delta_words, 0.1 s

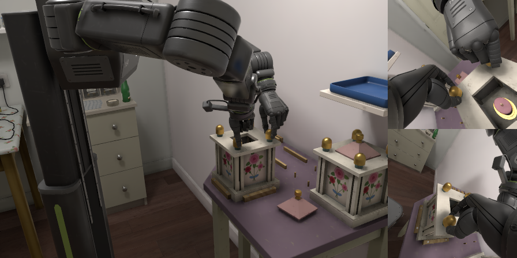R 93 379 834, 0 100 0, 14 0 99, 10, tips 6 24 104, 14 55 105, 6 37 53, -9 36 47, -19 35 42. L 189 379 874, 0 100 0, -32 0 95, 12, tips 12 -22 105, 13 -56 105, 5 -37 53, -8 -36 47, -18 -35 43. Base. Camera 555, -2 37 93, 100 6 0

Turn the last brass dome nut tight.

R up 1 near 1 tipaway 0 open 2t501498500i499501500m500500500r500500500l501499501 L down 1 ccw 15 open 1t500501500i500498500m500500500r500501501l500500500 B500500500
